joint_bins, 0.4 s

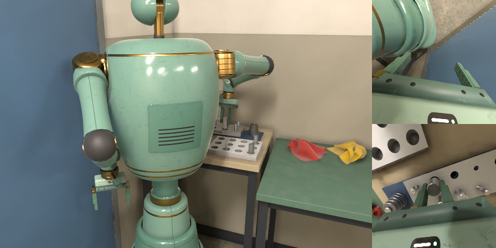R joints 83 67 -104 81 -104 85 -148, 423 -448 931, -14 15 -98, 72 69 0, 29. L joints -59 0 -8 130 15 -80 29, 34 205 775, 0 0 -100, 0 100 0, 110. Torso joints 408. Base. Camera -1053 256 1448, 90 -29 -31, -31 -95 0

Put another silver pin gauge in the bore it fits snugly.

125 127 128 127 129 124 129 0 128 128 128 128 128 128 128 255 128 128 128 128
